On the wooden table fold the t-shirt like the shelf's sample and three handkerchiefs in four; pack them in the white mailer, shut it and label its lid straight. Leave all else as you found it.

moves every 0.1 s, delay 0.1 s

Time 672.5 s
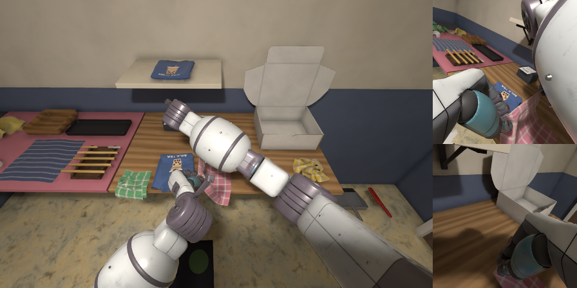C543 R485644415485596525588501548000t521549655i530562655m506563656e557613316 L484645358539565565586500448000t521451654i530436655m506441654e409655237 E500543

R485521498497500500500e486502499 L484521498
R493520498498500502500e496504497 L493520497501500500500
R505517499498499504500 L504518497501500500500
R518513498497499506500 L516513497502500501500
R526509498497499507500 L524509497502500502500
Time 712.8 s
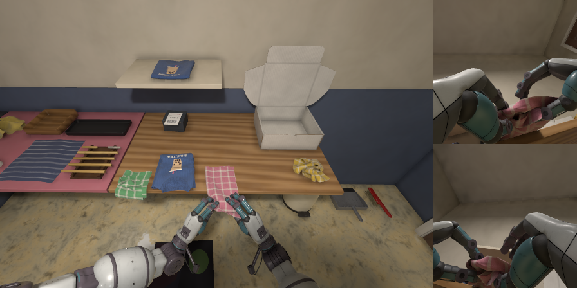C543 R516674349435505576497400504040t521527654i530589654m506588654e583659210 L499679351564506577496600496000t522454652i530435654m505436653e386636262 E500543

R500503498t500505500i500496500m500495500
R500504499t500505500i500496500m500495500
R499504500t500505500i500496500m500495500
R499503500t500505500i500496500m500495500
R500503500t500505500i500496500m500495500
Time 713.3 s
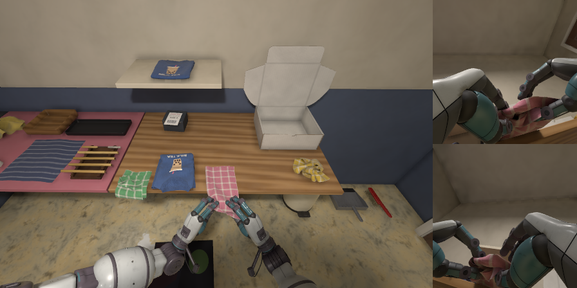C543 R516676348435505576497400504025t521535654i530582654m506579654e583659209 L499679351564506577496600496000t522454652i530435654m505436653e386636262 E500543

R500503500t500505500i500496500m500495500
R500503500t500505500i500496500m500495500
R500504500t500505500i500496500m500495500
R500504500t500505500i500495500m500495500
R500503500t500506500i500495500m500495500
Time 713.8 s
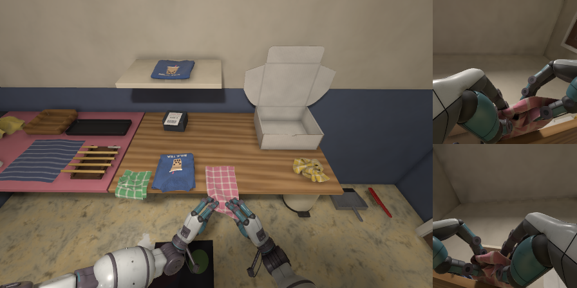C543 R516677348435505576497400504011t522542654i530576654m506572654e582659210 L499679351564506577496600496000t522454652i530435654m505436653e386636262 E500543

R500503500t500506500i500495500m500495500
R500503500t500506500i500495500m500495500
Rt500506500i500495500m500495500
Rt500506500i500495500m500495500
Rt500506500i500495500m500495500
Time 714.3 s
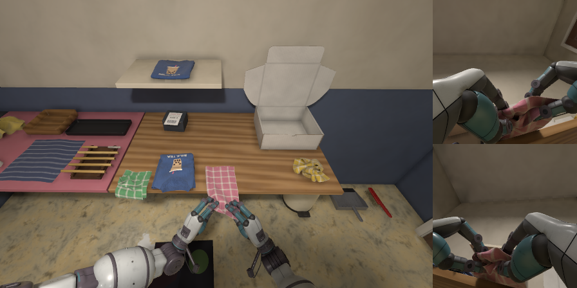C543 R516679348435505576497400504000t522549654i530569655m506565655e582660210 L499679351564506577496600496000t522454652i530435654m505436653e386636262 E500543

Rt500506499i500493500
Rt500503499i500492499
Rt500509497i500494498m500496498
Rt501516495i499491496m501495497
Rt502522493i499489495m501494497
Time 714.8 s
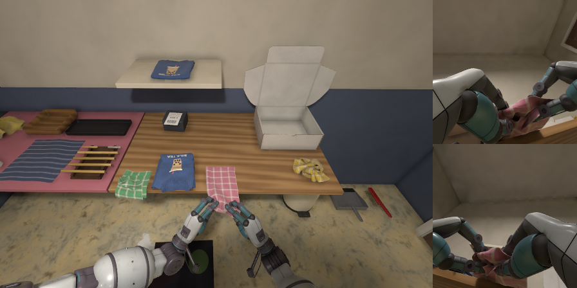C543 R516679348435505576497400504000t521547655i530565656m505562655e582660210 L499679351564506577496600496000t522454652i530435654m505436653e386636262 E500543

Rt502524492i499489495m501494497
hold
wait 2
Le503506490
Le506513478
Le508517471
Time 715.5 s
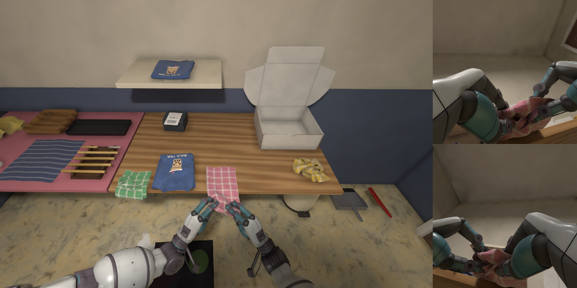C543 R516679348435505576497400504000t521547655i529565655m506561655e582660210 L499679351564506577497600496000t522454652i530435654m505436653e387639257 E500543

Le510517470
Le512517470
R500500501 Le514516470
L499501500e515516471
Le517516472
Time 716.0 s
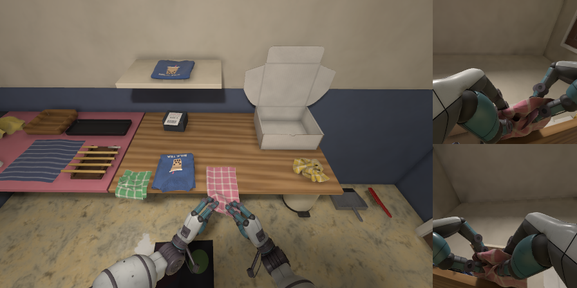C543 R516679348435505576497400504000t521547655i529565655m506561655e582660211 L500679351564506577496600496000t522454652i530435654m505436653e393647242 E500543

Le519515472
Le521514473
Le523513474
Le524513475
L499501500e525512476
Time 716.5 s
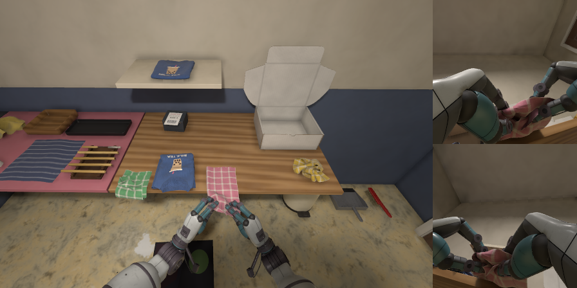C543 R516679348435505576497400504000t521547655i529565655m506561655e582660211 L500679351564505577497600496000t522454652i530435654m505436653e401653231 E500543

Le526511478
Le519507485
hold
hold
hold
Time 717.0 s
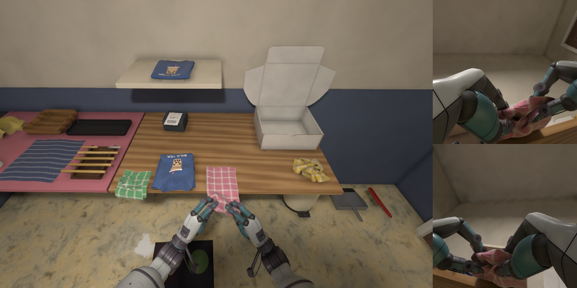C543 R516679348435505576497400504000t521547655i529565655m506561655e582660211 L499679351564505577497600496000t522454652i530435654m505436653e411657222 E500543

R499497500497500500500 L500497500497500500500
R500492501494500500500 L500493501494500500500
R500487502490501500500 L500489501490500500500
R500486502487501499500 L499487502487500500500
R500484503485500499500 L499485502485499500500
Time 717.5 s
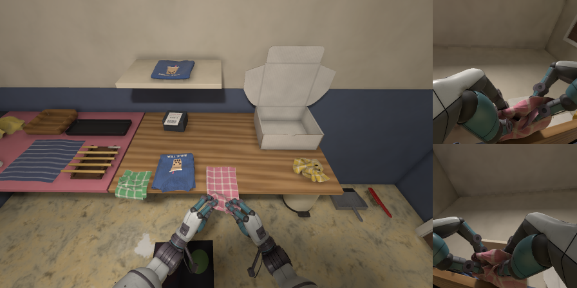C543 R516675349435515575497402517000t521547655i529565655m506561655e586658206 L499675352564515575497598483000t522454652i530435654m505436653e407656218 E500543

R500484503485500500500 L499485503485499500500
R500486504485501500500 L500487504485500500500
R500488505486501500500 L500489505486500500500
R500488507486500500500 L499490506486500500500
R500490507485500500500 L499492506485499500500
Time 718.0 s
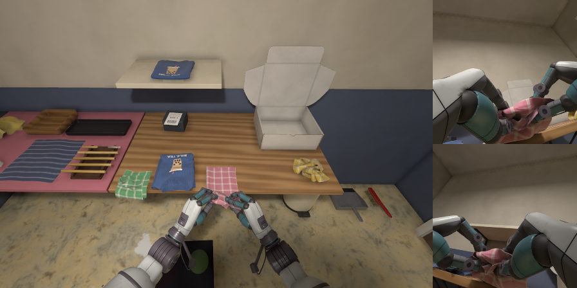C543 R516669352435535568496410543000t521547655i529565655m506561655e597654204 L499670354564535568496590457000t522454652i530435654m505436653e403654214 E500543

R500491507485500500500 L499492507485499499500
R501491507486500500500 L500492506486500499500
R501491508486500500500 L500492507486500500500
R500491508485500500500 L499492508485500500500
R500491508485500500500 L499493508485500500500
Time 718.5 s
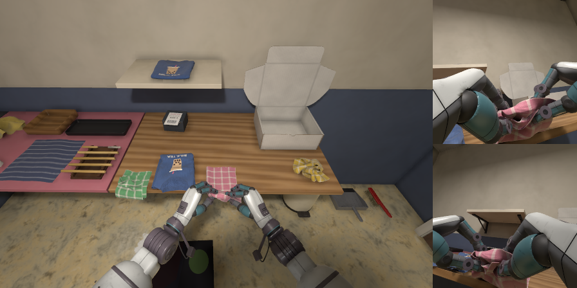C543 R516665355435551556497424565000t521547655i529565655m506561655e610649211 L499667357564552557497575434000t522454652i530435654m505436653e402654214 E500543

R500492509485500499500 L499493508485499500500
R500494511485500499500 L500494509486499501500
R500494512485501499500 L500494510486499501500
R501495513486501499500 L499495511485499501500
R500495513486500499500e523481538 L499495511485499501500
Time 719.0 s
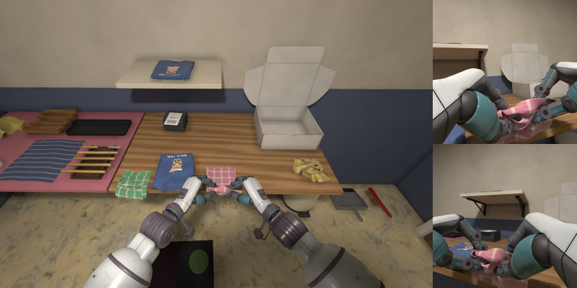C543 R515662360436565541497445583000t521547655i529565655m506561655e622642226 L499664361563565541497555417000t522454652i530435654m505436653e405655219 E500543

R500495514485500499500e523478541 L499495511485500501500
R500496514485501498500e519479541 L499496511485500501500
R500496514485501498500e514480539 L499495512485499501500
R500496513485500498500e512480537 L499497512485499501500
R500495514485500499500e509480537 L500496512486499501500
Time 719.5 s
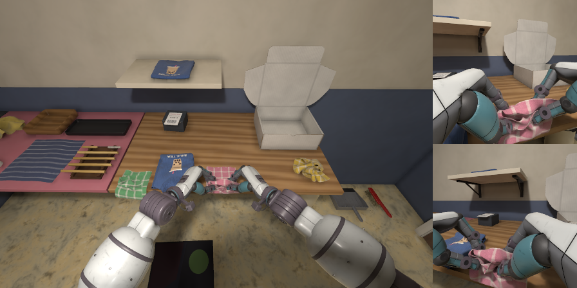C543 R515661365438574525497466594000t521547655i529565655m506561655e629634242 L499663366562574525497533406000t522454652i530435654m505436653e407655228 E500543

R500498514485500499500 L499497512486499501500
R500500514485500498500 L499499513485500502500
R500500515485500498500 L499500514485500502500
R500502516485500498500 L500502513485500502500
R499503515485500498500 L500503513485500502500
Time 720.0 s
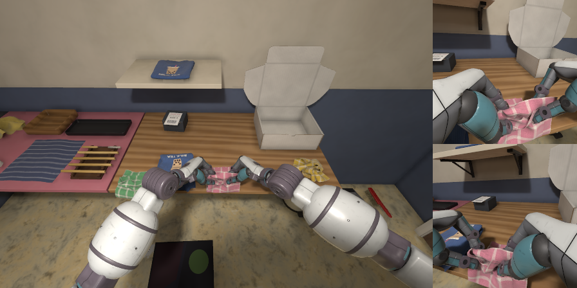C543 R515661373440580502497495600000t521547655i529565655m506561655e631624264 L498663372560580502498505400000t522454652i530435654m505436653e410653247 E500543

R499503515486500498500 L499502514485500502500
R499504515486500498500 L499503514485500502500
R500504516485500498500 L500504513486500502500
R499504515485499498500 L500504513486500502500
R500505515486500497500 L499504513485500502500
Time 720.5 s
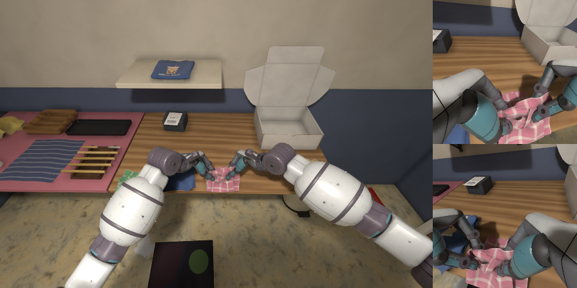C543 R515663380442579480496522597000t521547655i529565655m506561655e625620278 L498665378557580481498478402000t522454652i530435654m505436653e414649264 E500543

R499506514486500497500 L500504513485500501500
R499507514485500498500 L500505512485501501500
R499508513485499498500 L500507511486501502500
R500509513486499497500 L499507512486501502500
R499508512486499498500 L500506511486501502500
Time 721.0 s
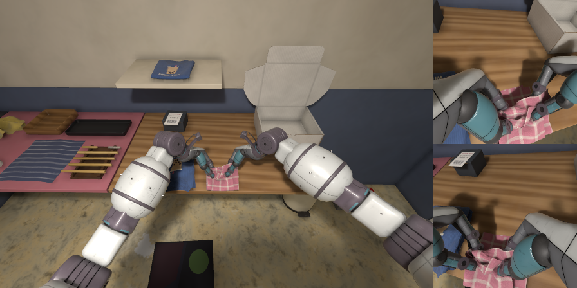C543 R515667386445573459497547588000t521547655i529565655m506561655e615617292 L498668383555573459497453412000t522454652i530435654m505436653e419642279 E500543

R499507510489499498500e483492521 L500505509488501502500
R500505508492499498500 L500504506492500502500
R500503504496500499500 L500502503496500501500
hold
R500500499
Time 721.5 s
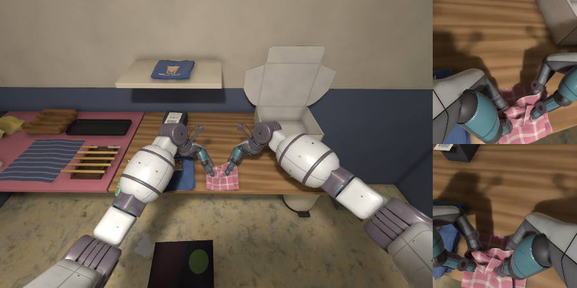C543 R514669388447568449497558581000t521547655i529565655m506561655e609615298 L498669386553568450498442419000t521454652i530435654m505436653e423638287 E500543

hold
hold
hold
hold
hold
hold
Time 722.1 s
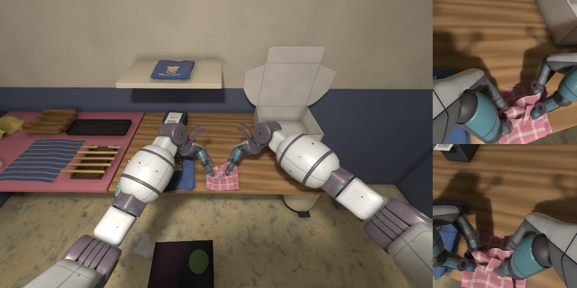C543 R514669388447568450497558581000t521547655i529565655m506561655e609615298 L498669386553568450498442419000t521454652i530435654m505436653e423638287 E500543

hold
R501503503496500499500 L499503503496500500500
R503506506493499499500 L498505506493500500500
R503507509491499499500 L498506508491500500500
R503507508491499499500 L498507507492501501500
R502504505 L499504505495501501500
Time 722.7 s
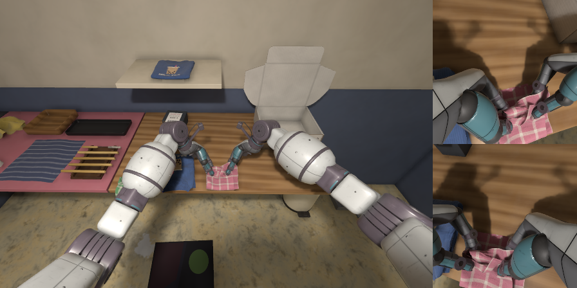C543 R515671390448563443497566575000t521547655i529565655m506561655e603613303 L497671388553563443498434425000t522454652i530434654m505436653e426635293 E500543

hold
hold
hold
hold
hold
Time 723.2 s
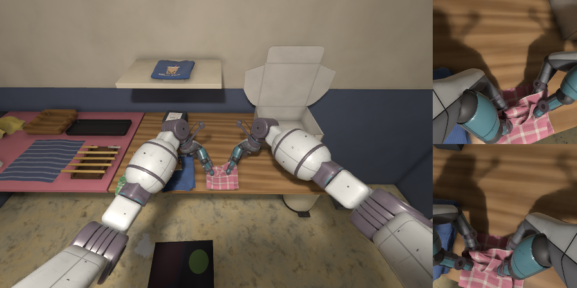C543 R516671391448562440497568573000t521547655i529565655m506561655e602613304 L497671389552562441498432427000t522454652i530434654m505436653e426634294 E500543

R501500501500500500500t502523493i500493497 Lm501503499
Rt502515495i500497498m500501498 L499498501t501494498i500503498m501498500
R501498501t501499498i500507499m500512500 L499497501t500504500i500493500m500490501
R500498501t500488498i500515499m500514500 L499497502t500511501i500486500m500485500
R500498502t501485499i500517500m500516500 L499498502t499513502i500486501m500485501
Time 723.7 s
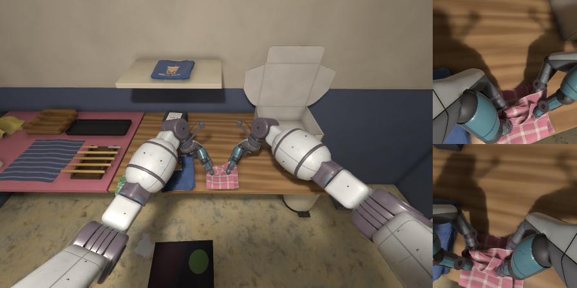C543 R516671392448561440497568573000t521548654i529567656m506567654e602613304 L497671389552562441498432427003t522454652i530431654m506430654e426634294 E500543

R500499502t500486499i500514499m500511500 L499499502
R501498504t500494500i500505500 L499499503t500504500i500496500m500496500
R502499505t500499500i500500499m500504500 L498499505m500499500
R504499506m500503500 L497499506
R505500507m500502500 L496499508
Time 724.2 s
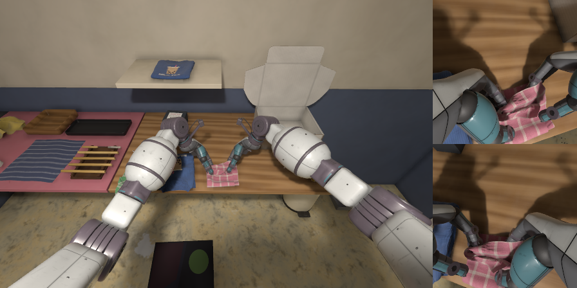C543 R516670393448562440497568573027t521534653i530582654m506581654e601612306 L496670391552562441498432427027t521465653i530418654m506419654e427633296 E500543

R507499509 L494499509
R507498511 L493498511
R509498513 L492499512
R509498513 L492499512
R510499513m500499500 L492498513
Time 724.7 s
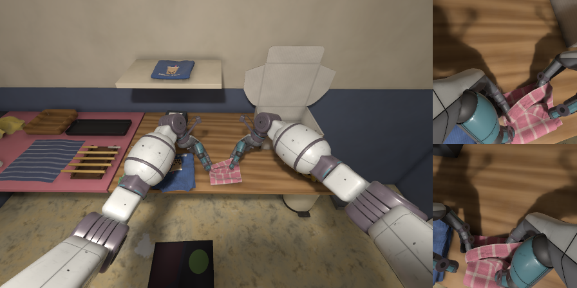C543 R520669399448562440497568573027t521534653i530582654m506582654e599609308 L493670396552562441498432427027t521465653i530418654m506418654e427629300 E500543

R509497513 L492496513
R509494513 L492494512
R508491512 L492492511
R508488509 L492488509
R508483507 L493482508
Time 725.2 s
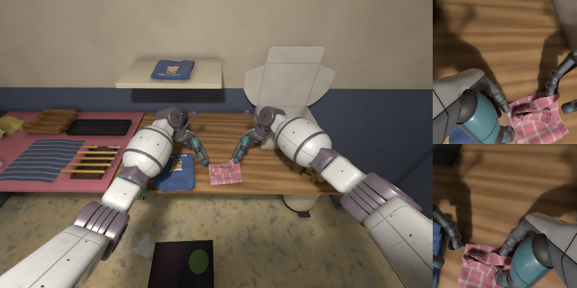C543 R525667405448561440497568573027t521534653i530582654m506581654e597606312 L489667402552562441498432427027t521465653i530418654m506418654e427624305 E500543

R509476506 L493475506
R509471503e511486504 L493471503
R508467500 L493467500
R507467499 L494467499
R505479499 L496479498
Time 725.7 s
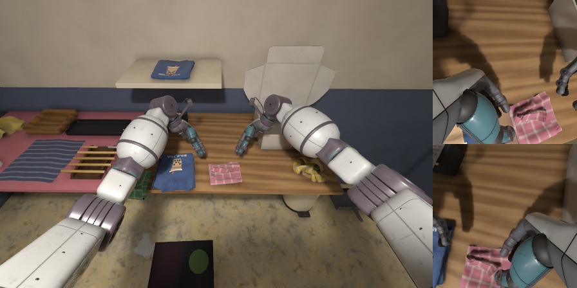C543 R529652407448562441497568573027t521534653i530582654m506581654e603600313 L485652404552562441498432426027t521465653i530418654m506418654e424620307 E500543

hold
hold
L500500501
hold
hold
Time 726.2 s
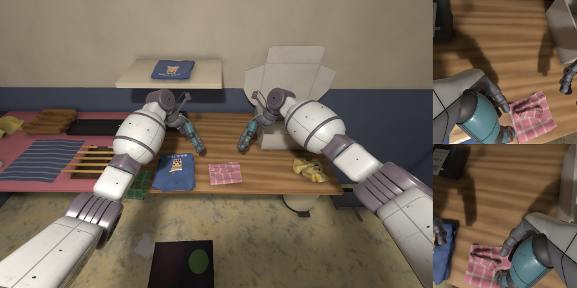C543 R530649407448562440497568573027t521534653i530582654m506581654e603599313 L484649404552562441498432427027t521465653i530418654m506418654e423620307 E500543

R500499499
hold
hold
R500500500
hold
hold
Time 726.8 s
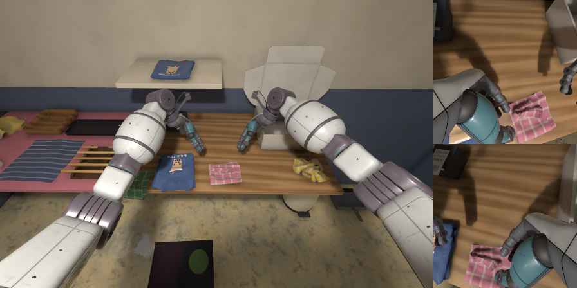C543 R530649407448562440497568573027t521534653i530582654m506581654e603599313 L484649404552562441498432427027t521465653i530418654m506418654e423620307 E500543

R500500499503499500500t500496500i500504500m500504500
R499500497507497499500t500493500i500507500m500507500
R498501494511496499500
R497501492514495499500
R498501492515494500500t500499500
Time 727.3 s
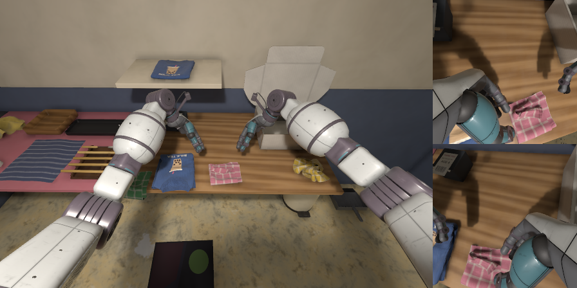C543 R529649405453571447494557582040t521528653i530588654m506588654e609602308 L484649404552562441498432427027t521465653i530418654m506418654e423620307 E500543

R498500492515494500500
R497501492515494499500
R497501492515494499500
R497501492515494500500
R497502491515494500500
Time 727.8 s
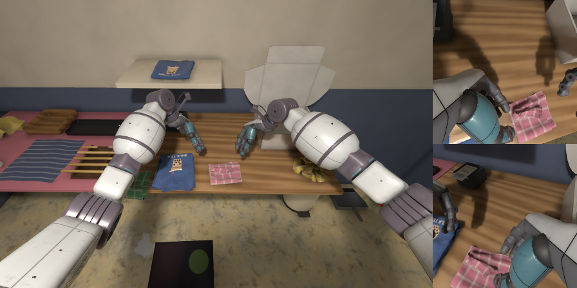C543 R528650402459584464484532593040t521528653i530588654m506588654e617606300 L484649404552562441498432427027t521465653i530418654m506418654e424620308 E500543

R497503491515493499500e516505483 L500500500
R497504491515493499500e515505483
R497504491515494500500e514506482
R496506491515494500500
R497505491516494499500
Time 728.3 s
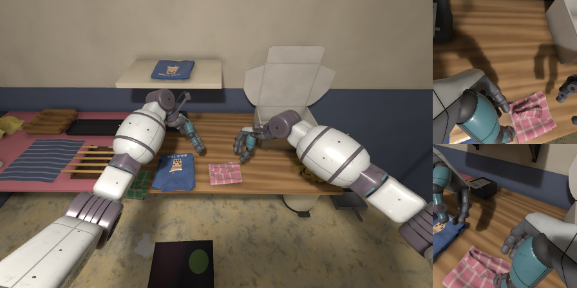C543 R527652398463592484474506596040t521528653i530588654m506588654e625609291 L484649404552562441498432427027t521465653i530418654m506418654e423620308 E500543

R496506490516494499500
R496506491515494500500
R497507491515494500500
R497508491515494499500
R496508490515494499500
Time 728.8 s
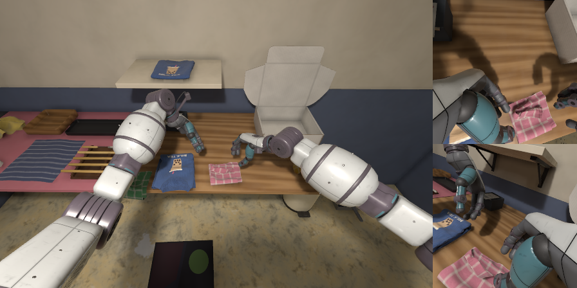C543 R525656394466594507463480591040t521528653i530588654m506588654e630613281 L484649404552562441498432427027t521465653i530418654m506418654e423620308 E500543

R496509491516493500500
R496511491516493500500
R495513491515494499500
R495514491515494499500
R495516491515494500500
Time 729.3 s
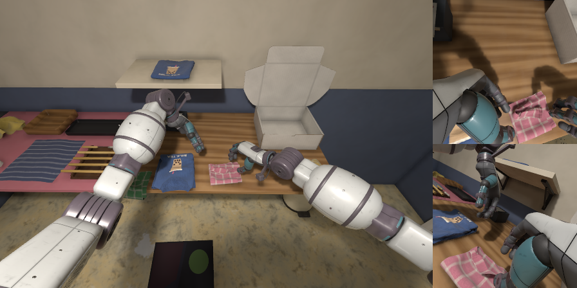C543 R523661390466589529452457577040t521528653i530588654m506588654e632618271 L484649404552562441498432427027t521465653i530418654m506418654e423620308 E500543

R495518492515494500500
R496516493512495499500
R497512495509496499500
R498506497505498500500
R499503499
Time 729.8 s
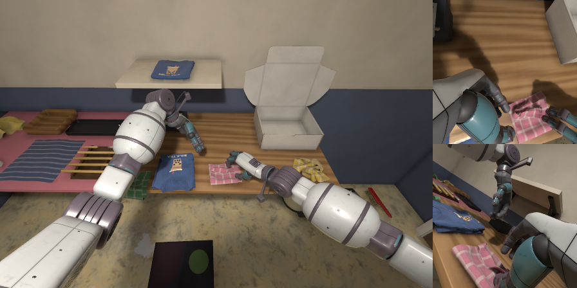C543 R521667388464583543446444563040t521528653i530588654m506588654e631622266 L484649404552562441498432427027t521465653i530418654m506418654e423620308 E500543

hold
hold
hold
R499500502t500498500i500501500m500502500
R498500505t500495500i500505500m500505500
R496501506t500491500i500508500m500508500
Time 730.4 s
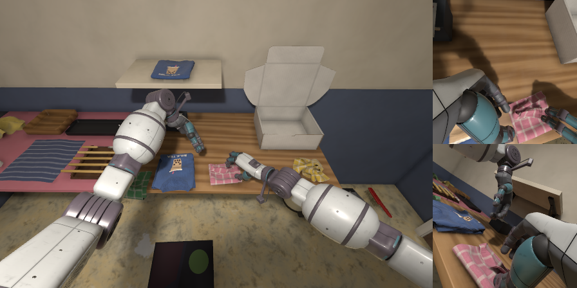C543 R521667389463583543447444563042t521527653i530589654m506589654e631623266 L484649404552562441498432427027t521465653i530418654m506418654e423620308 E500543

R496501505t500489500i500510500m500510500
R496500505t500492500
R496500506
R496501506
R495501506
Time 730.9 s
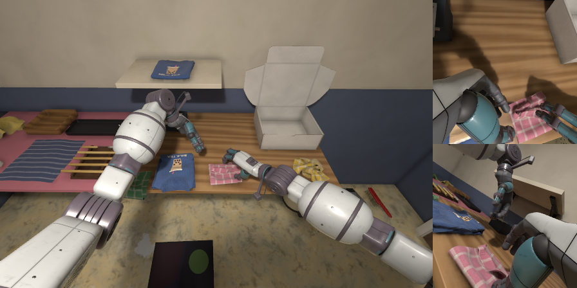C543 R518668392463583543447444563063t521516653i530599654m506600654e629623269 L484649404552562441498432427027t521465653i530418654m506418654e423620308 E500543

R494501507
R494501508
R494501508
R494501507
R493501506
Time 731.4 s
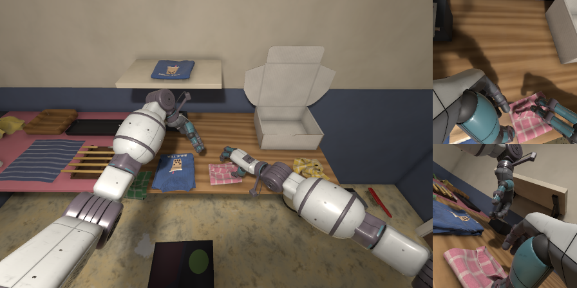C543 R515669396463583543447444563063t521516653i530600654m506600654e625623273 L484649404552562441498432427027t521465653i530418654m506418654e423620308 E500543

R492500507
R492498507
R492497507
R491497507
R489497506
